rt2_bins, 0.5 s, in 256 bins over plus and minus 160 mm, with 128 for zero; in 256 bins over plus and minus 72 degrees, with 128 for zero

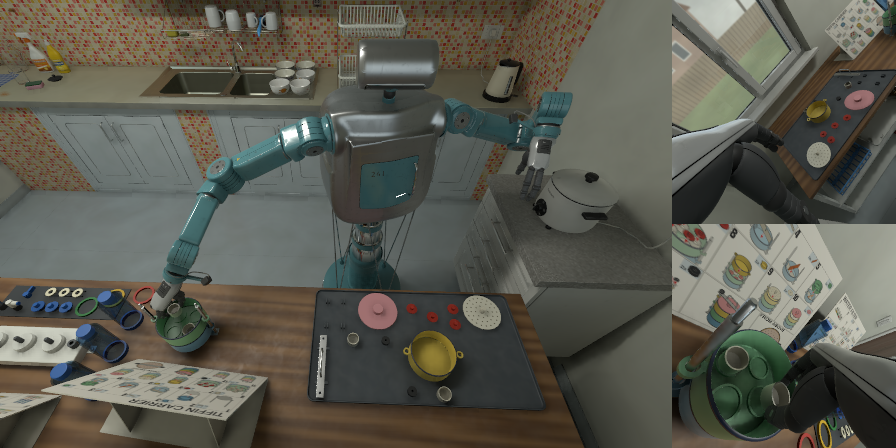R 297 -757 114, -15 -10 -98, 59 -81 0, 18, tips 15 24 124, 15 69 125, 7 45 63. L 319 340 402, 0 0 -100, -88 48 0, 96, tips 15 12 123, 21 -106 124, 4 -106 125. Base. Camera 849 -374 991, -65 17 -74, 26 97 0

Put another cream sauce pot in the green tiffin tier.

0 128 128 121 128 128 128 249 128 128 128 128 128 128 128 128 128 128 128 128 128 128 128 0 128 128 128 128 128 128 128 128 128 128 128 128
